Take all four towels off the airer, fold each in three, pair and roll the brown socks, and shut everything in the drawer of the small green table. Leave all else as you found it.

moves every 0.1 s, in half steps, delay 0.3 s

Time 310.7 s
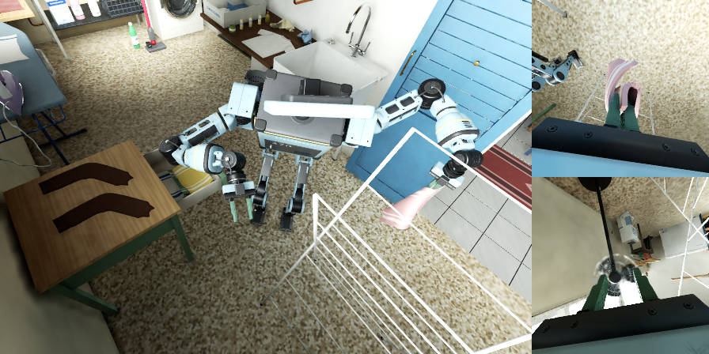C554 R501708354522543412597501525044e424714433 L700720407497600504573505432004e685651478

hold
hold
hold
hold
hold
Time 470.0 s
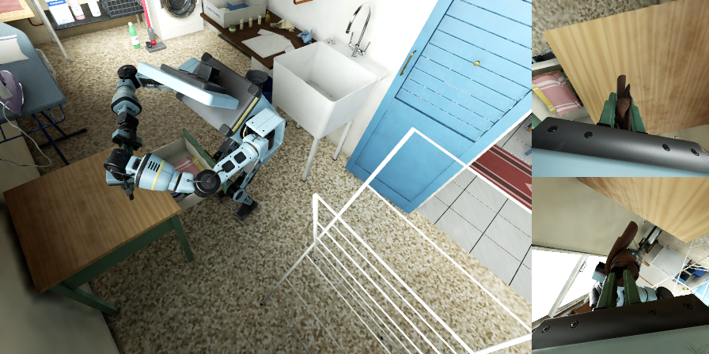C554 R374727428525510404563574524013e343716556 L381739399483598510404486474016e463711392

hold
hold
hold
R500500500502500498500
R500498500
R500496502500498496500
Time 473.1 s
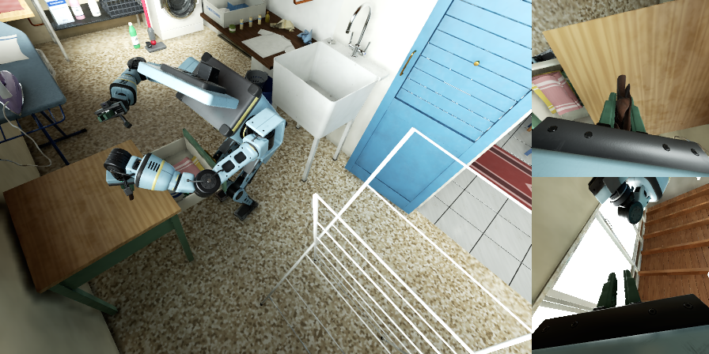C554 R354688451514452414589468533013e349716575 L381739399483598510404486474016e463711392

R429440556466494445500
R425442556460492444500
R423442556452488443500
R425446550443480438500
R430454538433472437500
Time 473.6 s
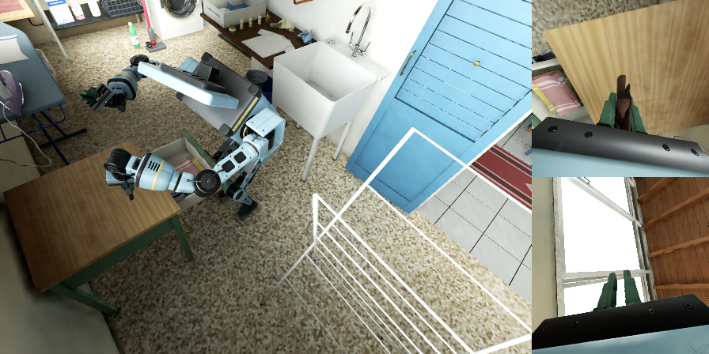C554 R336671466488429431563441551013e351714580 L381739399483598510404486474016e463711392

R444466520431468441500
R462478500436466450500
R474488487443468458500
R482496478446468461500
R487500473446468463500e490532407
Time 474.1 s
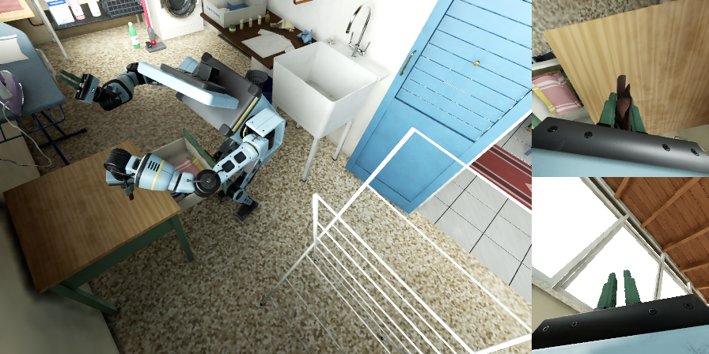C554 R318659476456416468514459590013e348720571 L381739399483598510404486474016e463711392

R491506469444468464500e496528404
R494510466444468464500e502526403
R496514462444470466500e508524403
R502520458444470466500e516524402
R505526455444472466500e522522403
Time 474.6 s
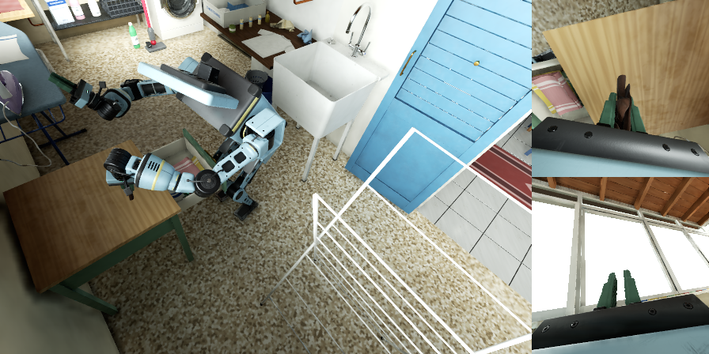C554 R313659469433426493478511597013e345729547 L381738399483598510404486474016e463711392

R511530453444474466500e526516405
R517532450444476466500e534516404
R525534447444476464500e540514403
R532540442444478464500e547510407
R540542440446480461500e553506408
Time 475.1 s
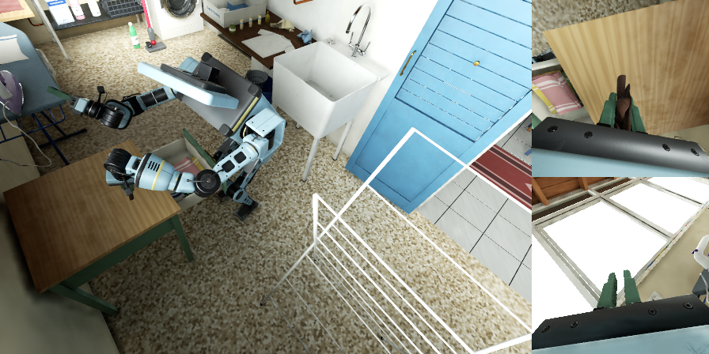C554 R314666457413451505467565568013e349735521 L381739399483598510404486474016e463711392

R546544439445482459500e559504411
R554544438447484457500e563500415
R560540439447486455500e568494418
R565536445444486450500e572490424
R558526460440482442500e571486432
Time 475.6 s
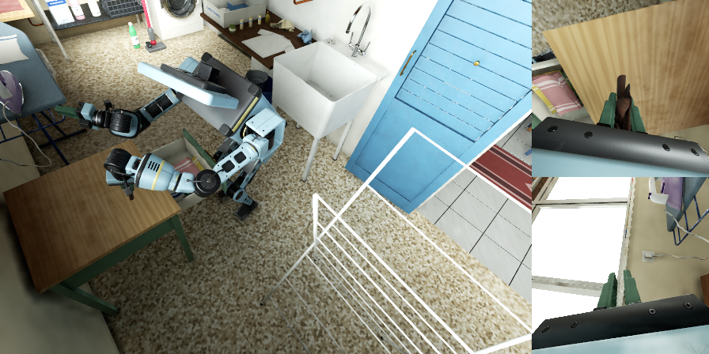C554 R324677441401488503489598519013e362738495 L381739399483598510404486474016e463711392

R537510484442480442500
R509494509446480449500
R487484528451480459500 L498500500
R476478541452482467500
R469476549453486473500
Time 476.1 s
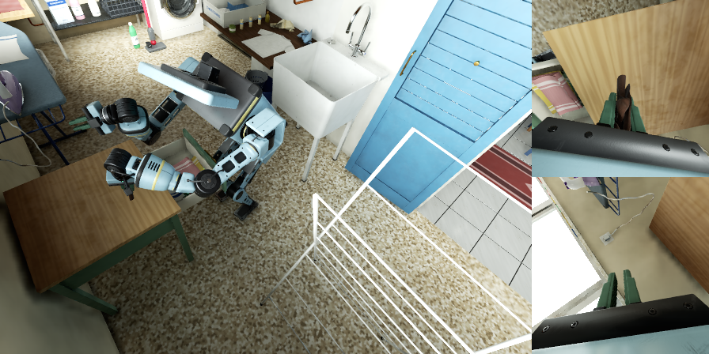C554 R338684431408533481538588470013e380735477 L381739399483598510404486474016e463711392

R468476556455488477500
R468478562456488480500
R469480568454490483500e500494498
R467484572454492485500e502494496
R470490576457496488500e500494498
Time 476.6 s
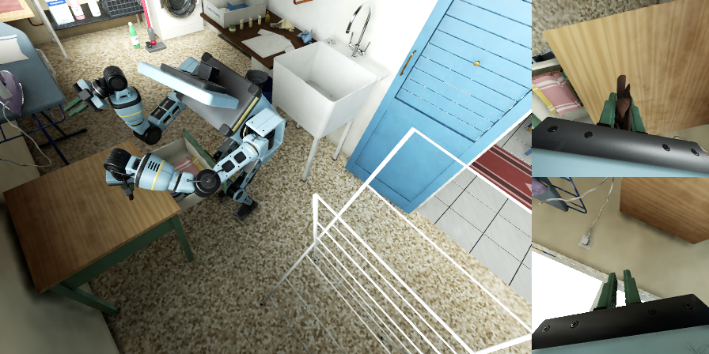C554 R331678444424542450565554446013e382732474 L381739399483598510404486474016e463711392

R470494580459498490500e498494498
R469496584463502492500e496488498
R465500586469504495500e494484499
R463504586474506499500e492480499
R461510589480510500500e490474499
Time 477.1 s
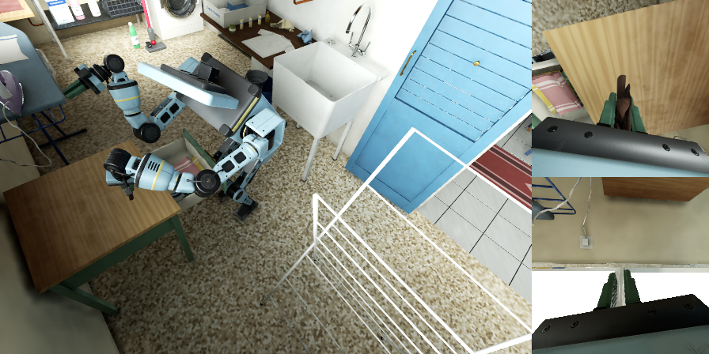C554 R322675464431525432573520434013e381731474 L381739399483598510404486474016e463711392

R461516587486512499500e490468499
R462520582490510499500e488460499
R462526576496510498500e488456499
R465534568500508498500e488454499
R468538560500506498500e490452499
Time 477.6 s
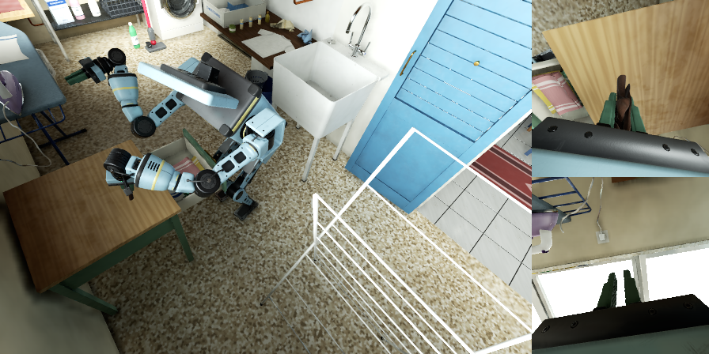C554 R312678488427512433568505427013e379724474 L380738399483598510404486474016e463711392

R473542551e492450501
R478544540502502498500e494450503
R483546532502500498500e494450505
R486548522502498498500e495454507
R491548513502496498500e497456506
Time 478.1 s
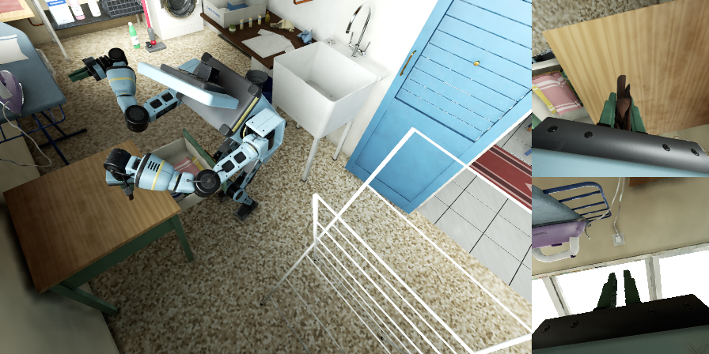C554 R304688504424512436565503424013e376711474 L380738399483598510404486474016e463711392

R494546505502492498500e497454506
R500544496500490498500e499454506
R503542488500490498500e502460504
R504538481500490500500e503458508
R505534475498488502500e501460510
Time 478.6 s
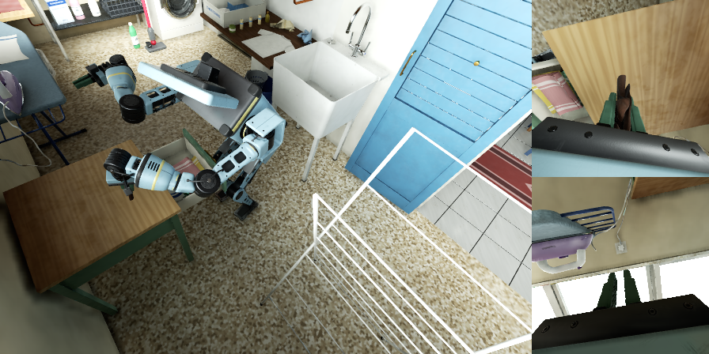C554 R301700508427513433568503427013e374698475 L381739399483598510404486474016e463711392

R509530473498488502500e503462510
R513530468498486502500e505466506
R514524464498486504500e507466505
R516520462496486504500e505470508
R518518462496486504500e505472508
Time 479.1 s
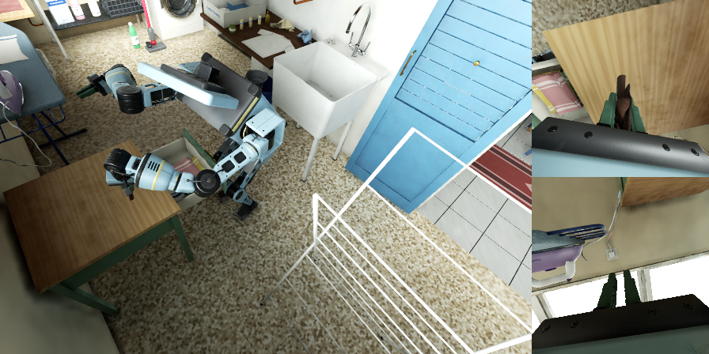C554 R303710502435511425576503435013e375688477 L381739399483598510404486474016e463711392

R518512460496486504500e505470510
R518510460496486504500e507470507
R520506460497488506500e507472509
R520506462497488506500e507474507
R520502462497488506500e507476507
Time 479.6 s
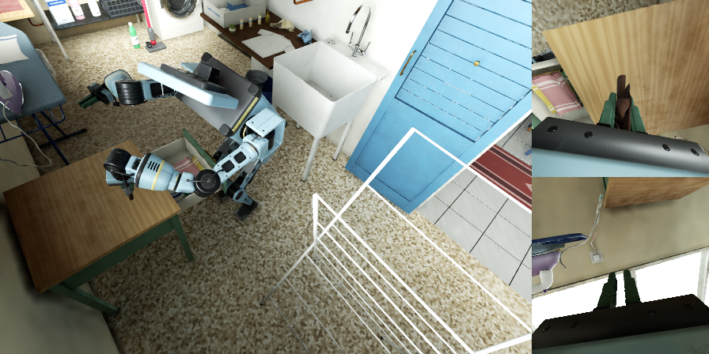C554 R308715491445506417583505445013e377679479 L380739399483598510404486474016e463711392

R520500464495488507500e505480508
R521498466495488507500e505480508
R519496468497490506500e507480507
R519496470497490506500e507482505
R519496472497492506500e506488503
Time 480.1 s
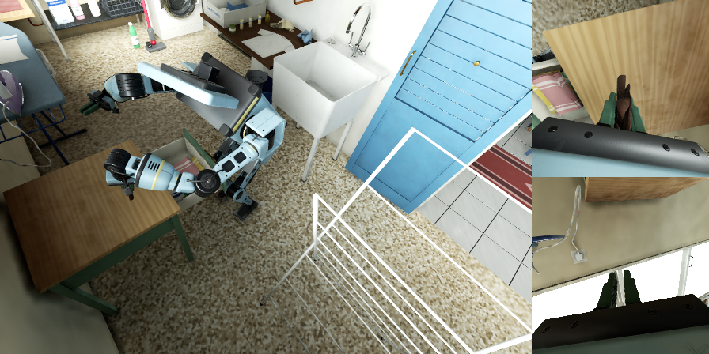C554 R313716481454499411589508454013e378672481 L381739399483598510404486474016e463711392

R515494474497492506500e505486506
R514494476497492506500e505484506
R512494481496494504500e503490506
R512496485498496502500e504492504
R511496487498496502500e504492502
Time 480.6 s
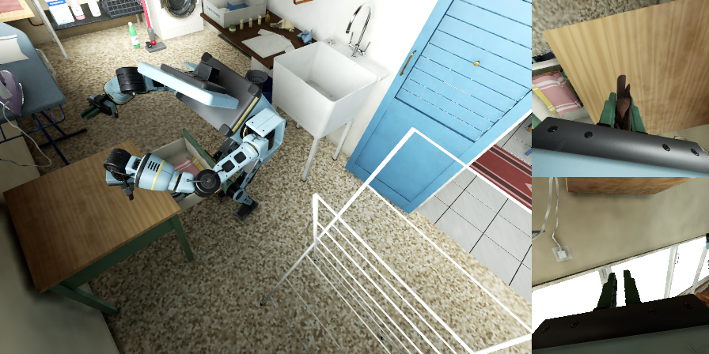C554 R318714473462493408591512461013e380668483 L381739399483598510404486474016e463711392

R509498489498496502500e502494502
R505498493498498502500e500498502
R502498496e500498502
hold
hold
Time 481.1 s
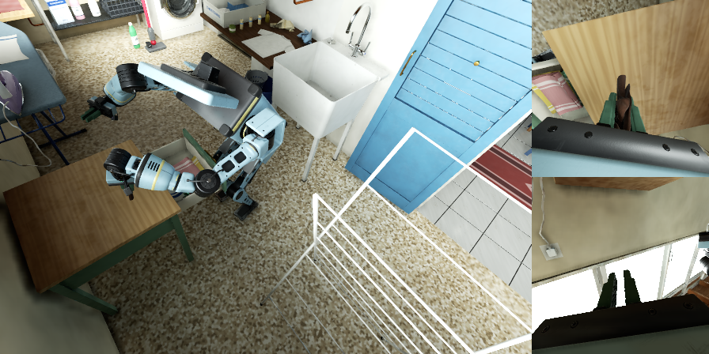C554 R321713469466490407592514465013e381665484 L381739399483598510404486474016e463711392

hold
L501502506498510500500
L499502512496520502500
L498502516496524502500
L498502516496524502500
L497504514498524502500
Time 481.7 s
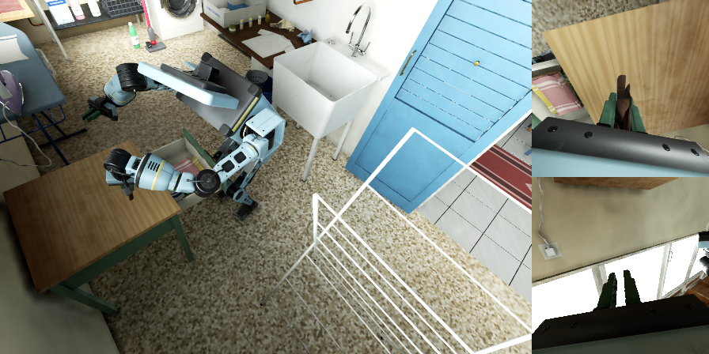C554 R321713469466490407592514464013e381665484 L381739399483598510404486477016e463711392

L499504514498524502500
L499504514496524502500
L498504518494524503500
L499504530492526501500
L499506544490528497500
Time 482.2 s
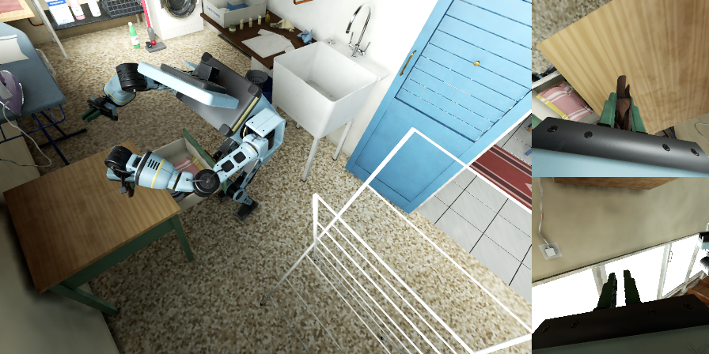C554 R321713469466490407592514464013e381665484 L380740403483598511401483499016e462712393

L500508554488528497500
L500508554488528497500
L499506552488528497500e484490516
L499506552487528495500
L499506552488528497500
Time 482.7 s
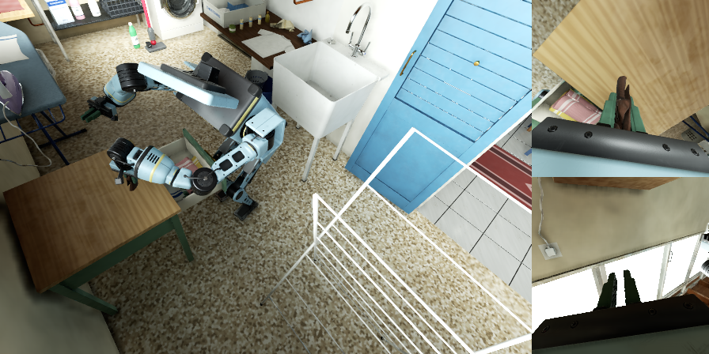C554 R321713469466490407592514464013e381665484 L380741413486599506404485524016e459712395

L500508554490528497500
L499508552488528497500
L497508553488528497500
L497506553488528497500e478480524
L497506549490526497500e480468522
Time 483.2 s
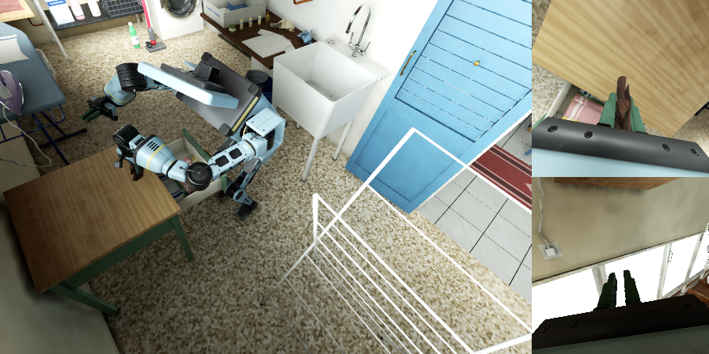C554 R321713469466490407592514464013e381665484 L380743427489599498413492549016e454711400

L499502530494518499500
hold
hold
hold
hold
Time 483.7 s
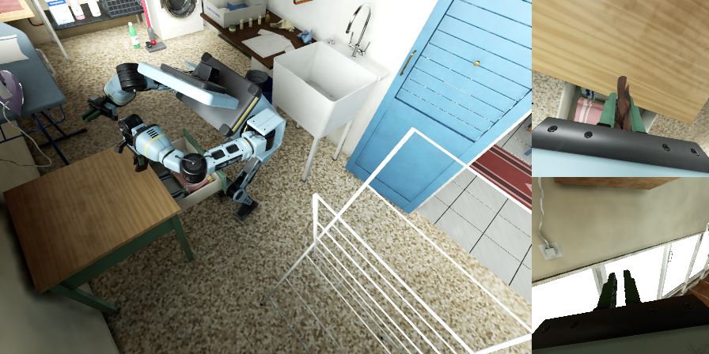C554 R321713469466490407592514464013e381665484 L379745439490599490427500568015e450706406

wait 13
B499500499
B490499495
L500500502 B476497488
L503496506498500500500 B461495480
B450494474
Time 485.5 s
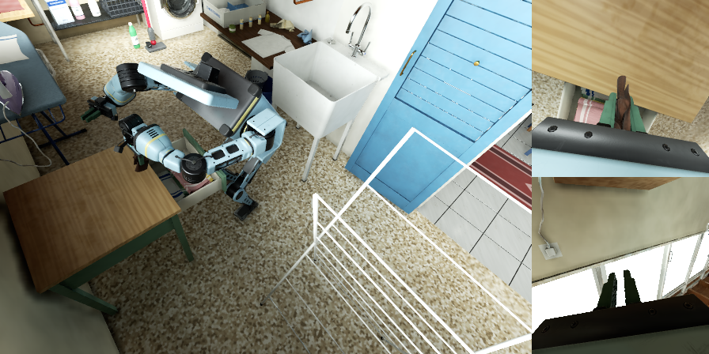C554 R321713469465490407592514464013e381665484 L379745440490599490427499568015e450707406

L502498504 B444494471
R502500500 B445495471
B452495475
B463496481
B478498488
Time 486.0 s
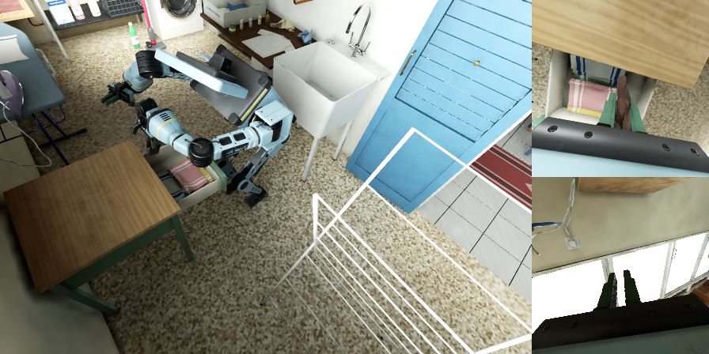C554 R332713503458489410589514456013e392665509 L388745469490599490433500574015e454706426

hold
hold
hold
hold
hold
